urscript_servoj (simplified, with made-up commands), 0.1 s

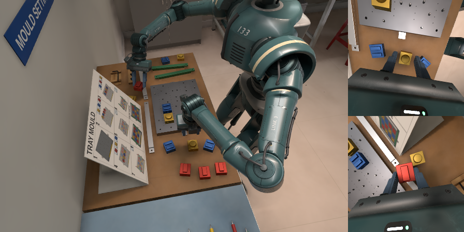R joints 66 46 -75 95 -99 66 -20, 515 -154 90, 17 37 -91, 91 -41 1, 42. L joints 56 60 -75 131 -107 79 -26, 322 175 81, -1 -20 -98, -100 6 0, 45. Torso joints 430. Base. Camera 426 718 832, -5 -65 -76, -99 15 -6
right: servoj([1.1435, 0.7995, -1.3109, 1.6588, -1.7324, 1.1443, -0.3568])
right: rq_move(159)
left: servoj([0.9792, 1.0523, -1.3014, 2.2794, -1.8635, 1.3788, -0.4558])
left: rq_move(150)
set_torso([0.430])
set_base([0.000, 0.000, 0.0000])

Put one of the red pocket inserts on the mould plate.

right: servoj([1.1083, 0.8842, -1.3155, 1.8210, -1.6778, 1.1676, -0.5067])
right: rq_move(181)
left: servoj([0.8930, 1.3204, -1.2757, 2.3444, -1.7705, 1.2055, -0.6736])
set_base([0.000, 0.000, 0.0001])
